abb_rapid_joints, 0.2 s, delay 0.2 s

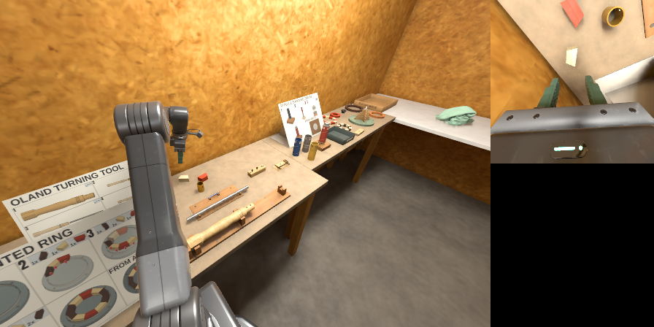R joints 20 56 44 11 77 93, 694 -262 154, 11 15 -98, -90 44 -4, 44. Torso joints 453. Base. Camera -98 -54 689, 63 -49 -60, -61 -79 0
MoveAbsJ [20.4,55.7,44.2,10.6,77.1,93.2], vmax, fine, tool0;
g_MoveTo 44.3;
Set_torso [453.2];
Set_base [0.0,0.0,0.0];

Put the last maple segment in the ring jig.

MoveAbsJ [21.2,60.0,48.8,12.7,66.6,99.2], vmax, fine, tool0;
Set_base [0.0,0.1,0.0];
